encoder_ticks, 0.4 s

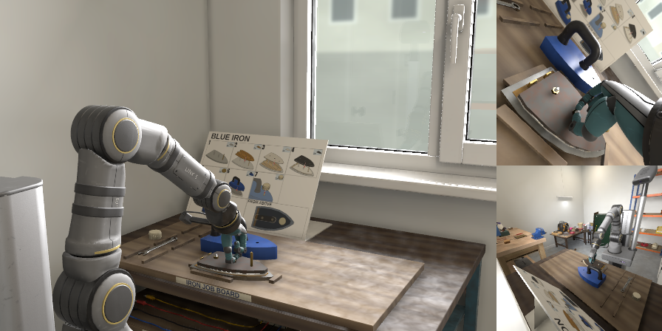R joints 8 3 -1 124 9 16 -13, 480 -43 38, 1 -1 -100, 100 -7 1, 2, tips 13 27 90, 16 46 92, 6 38 53. Torso joints 422. Base. Camera -578 -574 498, 89 42 -19, 42 -91 -1
2136,2078,2038,3458,2156,2230,1899,2,13,27,90,16,46,92,6,38,53,422,0,0,2048

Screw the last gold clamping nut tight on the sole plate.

2135,2079,2038,3460,2152,2230,1903,11,13,21,90,15,55,92,6,37,56,422,0,0,2048
